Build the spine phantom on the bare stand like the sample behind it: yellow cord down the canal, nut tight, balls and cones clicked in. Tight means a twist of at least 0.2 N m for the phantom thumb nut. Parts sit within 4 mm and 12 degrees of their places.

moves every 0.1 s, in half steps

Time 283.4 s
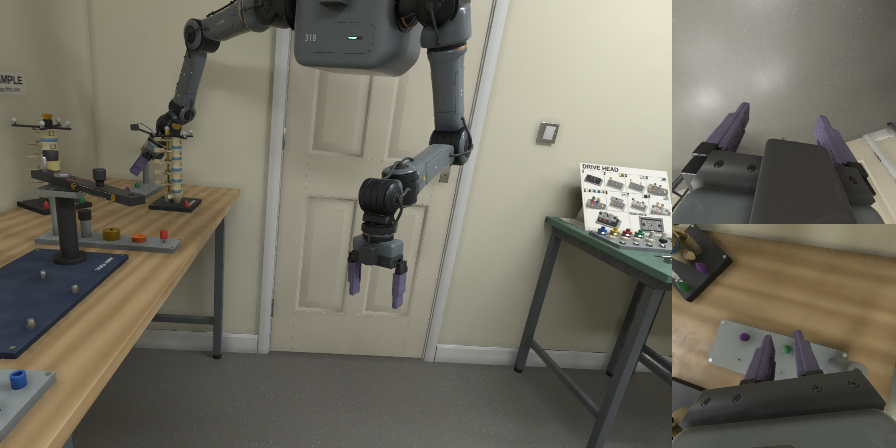C517 R320580612450582472452501588028e383457610 L531595436509599494421511560094e577517511

R500500500500498502500
hold
hold
hold
hold
R500520500
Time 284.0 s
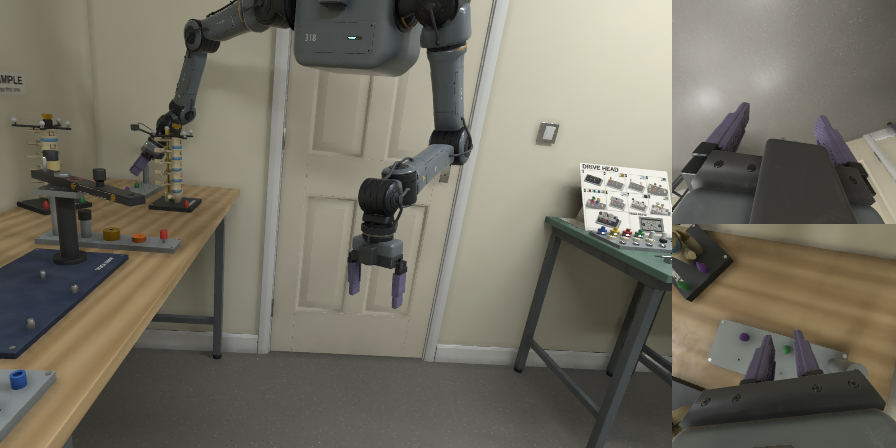C517 R320580612450582472451500587028e383457610 L531595436509599494421511560094e577517511

R500538500502500498500
R504542497
R500534498
R500528500
R500522500
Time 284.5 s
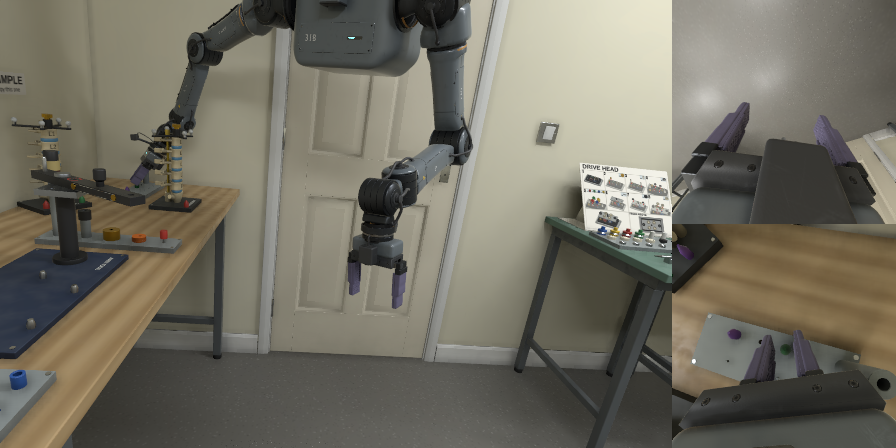C517 R320590612451582472451500587028e386468608 L531595436509599494421511560094e577517511

hold
hold
hold
R500500500500500500472
hold
R500502500
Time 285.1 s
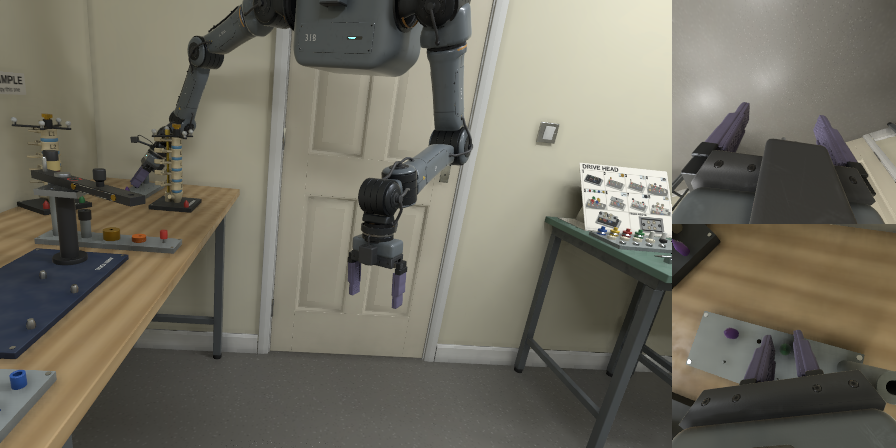C517 R320591612451582472451500587028e387470608 L531595436509599494421511560094e577517511

hold
hold
hold
hold
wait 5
R508476499
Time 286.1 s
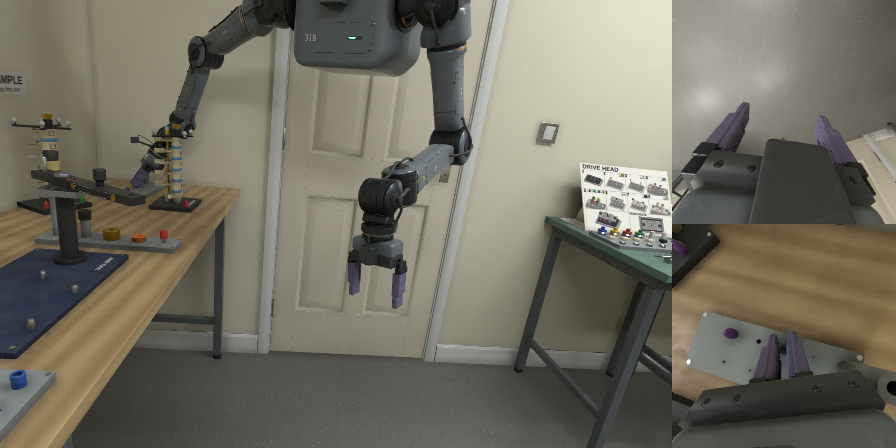C517 R320591612450582472451500587014e387470608 L531595436509599494421511560094e577517511

R521456495500494500500
R558460485500484498500
R589474475500476500500
R605480468500474500500
R607480470500472500500
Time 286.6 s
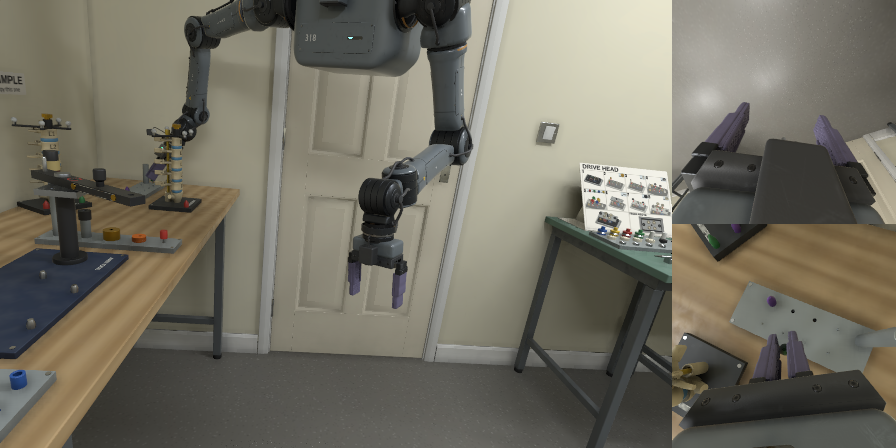C517 R340582606456582465437499577014e383454611 L531595436509599494421511560094e577517511

R605480470498470498500
R607482470498470498500
R609486470500470498500
R607494470500470500500
R599512473498472500500
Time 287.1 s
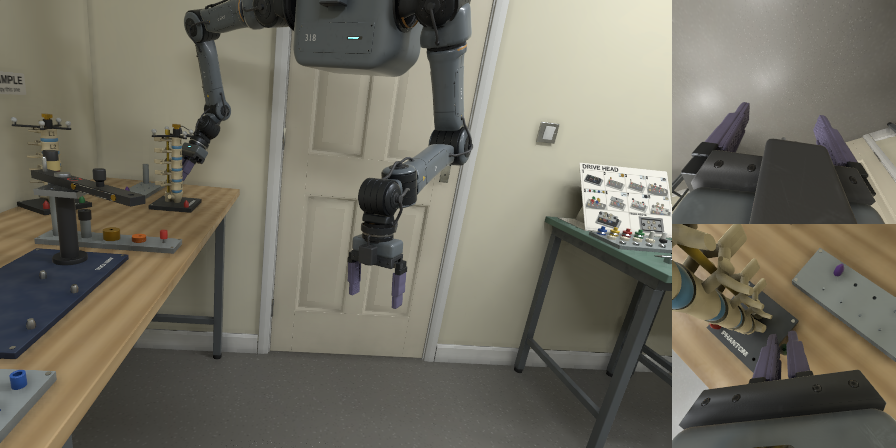C517 R369578599467583454418499557014e383449612 L531595436509599494421511560094e577517511

R589530475498474498500
R568538482500478498500
R545534487500482500500e508538497
R521520495
hold
